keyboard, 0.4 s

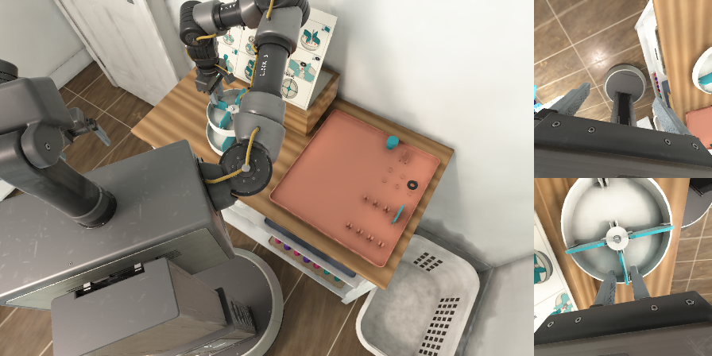R -211 804 712, 0 100 0, -44 0 -90, 26. L -531 692 455, 0 100 0, 94 0 35, 110. Base. Camera 1003, -5 89 45, 100 6 0

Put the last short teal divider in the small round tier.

R> d62 r21 w22 q8
